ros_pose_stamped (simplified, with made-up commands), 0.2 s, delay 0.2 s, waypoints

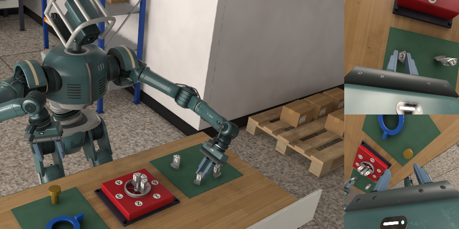R 412 -284 211, 11 19 -98, -56 -80 -22, 62. L 596 260 50, -1 -54 -84, -100 2 0, 21. Base. Camera 1562 -747 1071, -67 57 -48, 60 79 10
right_pose: {position: {x: 0.4120, y: -0.2839, z: 0.2111}, orientation: {x: -0.948, y: 0.299, z: -0.023, w: 0.108}}
right_gripper: {position: 0.0616}
left_pose: {position: {x: 0.5959, y: 0.2600, z: 0.0502}, orientation: {x: 0.670, y: -0.686, z: 0.197, w: 0.202}}
left_gripper: {position: 0.0207}
base: {forward: 0.0000, left: 0.0000, turn_left: 0.000}

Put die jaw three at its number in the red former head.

right_pose: {position: {x: 0.4121, y: -0.2848, z: 0.2115}, orientation: {x: -0.947, y: 0.302, z: -0.020, w: 0.111}}
left_pose: {position: {x: 0.5946, y: 0.2558, z: 0.0849}, orientation: {x: 0.671, y: -0.685, z: 0.198, w: 0.201}}
left_gripper: {position: 0.0002}
base: {forward: -0.0005, left: 0.0002, turn_left: 0.000}
